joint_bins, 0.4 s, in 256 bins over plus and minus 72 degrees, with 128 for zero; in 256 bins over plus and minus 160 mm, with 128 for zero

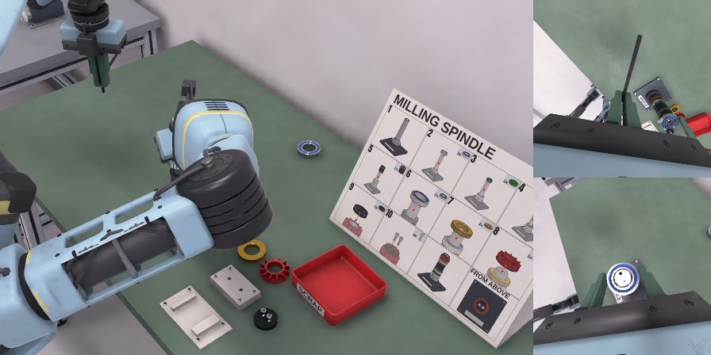R joints 140 26 -116 100 -64 32 -14, 539 15 190, 17 62 -77, 96 -26 0, 54. L joints 147 43 -103 102 111 -92 98, 496 216 272, 1 0 -100, 66 -75 1, 4. Torso joints 386. Base. Camera -7 -895 1006, 49 59 -64, 77 -64 1

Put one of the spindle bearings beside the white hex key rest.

141 139 121 149 125 124 137 102 128 128 128 128 128 128 128 0 128 128 128 128
